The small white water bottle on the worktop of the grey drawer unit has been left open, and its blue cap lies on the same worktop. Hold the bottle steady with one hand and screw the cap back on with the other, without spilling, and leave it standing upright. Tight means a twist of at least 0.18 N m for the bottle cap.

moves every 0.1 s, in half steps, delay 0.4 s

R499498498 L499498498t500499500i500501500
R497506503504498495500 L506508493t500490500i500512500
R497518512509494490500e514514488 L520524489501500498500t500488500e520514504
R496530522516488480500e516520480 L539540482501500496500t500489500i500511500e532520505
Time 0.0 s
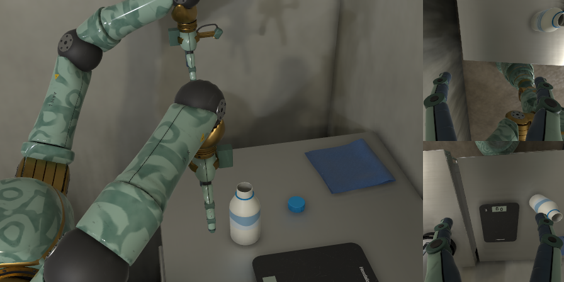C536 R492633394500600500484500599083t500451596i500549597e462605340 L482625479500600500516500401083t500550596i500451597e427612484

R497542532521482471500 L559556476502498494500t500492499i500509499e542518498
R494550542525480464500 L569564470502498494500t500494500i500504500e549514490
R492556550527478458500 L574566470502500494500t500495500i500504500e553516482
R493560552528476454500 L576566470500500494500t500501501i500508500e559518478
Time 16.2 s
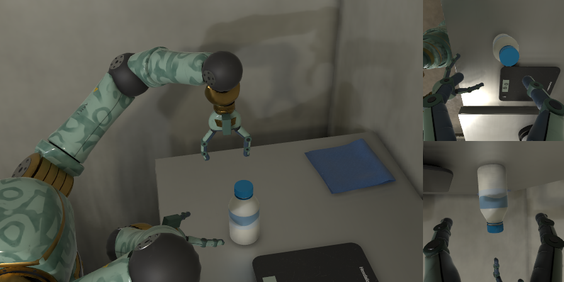C536 R486677424569539561434500575083t500451596i500549597e479622353 L499646440501600500599499511062t500537597i500464597e451623477

done
